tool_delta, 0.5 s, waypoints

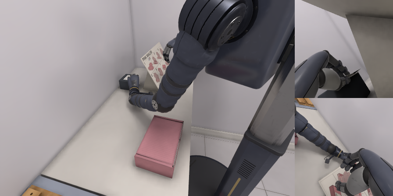R 131 281 779, -9 100 -1, -98 -9 -17, 34, tips 15 23 124, 21 71 125, 4 72 125, -13 72 122, -28 74 109. L -97 462 919, -7 39 92, 3 92 -39, 0, tips 15 -39 125, 21 -53 126, 4 -53 126, -13 -51 122, -28 -53 109. Base. Camera 543, -2 56 83, 100 4 0

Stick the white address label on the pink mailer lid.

R500500500500500500499t500500500i500501500m500500500r500500500l500500500 L497460478500500500500t501488495i499508497m501504498r500504499l500505500 B500500500
